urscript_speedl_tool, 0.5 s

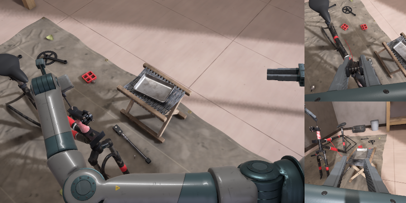R 534 1010 877, -94 26 23, 31 33 89, 45. L -348 899 689, -16 81 56, 87 -16 47, 28. Camera 1596, 1 81 58, 100 -1 0

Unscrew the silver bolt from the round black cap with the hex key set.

speedl(in_tool([0.000, 0.000, 0.001, 0.00, 0.00, 0.00]), a=5) # right
rq_move(166) # right
speedl(in_tool([0.001, 0.009, -0.003, 0.83, 0.00, -0.68]), a=5) # left
rq_move(255) # left
